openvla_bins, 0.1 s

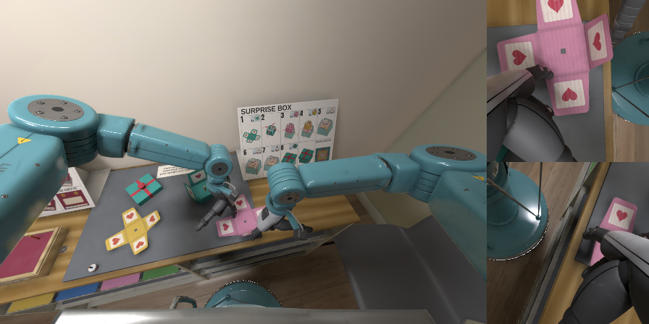R 118 210 477, 60 61 52, -79 34 50, 96, tips 17 -31 114, 28 142 98, 5 41 64. L -92 194 507, -44 90 5, -43 -16 -89, 96, tips 17 31 114, 26 -140 100, 6 -40 64. Base. Head 0 50. Camera 594, 0 -64 -77

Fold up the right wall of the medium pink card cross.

126 123 131 128 128 128 254 128 128 128 126 128 128 128 128 128 128 128 128 128 128 128 254 128 128 128 128 129 129 128 128 128 128 128 128 128 128
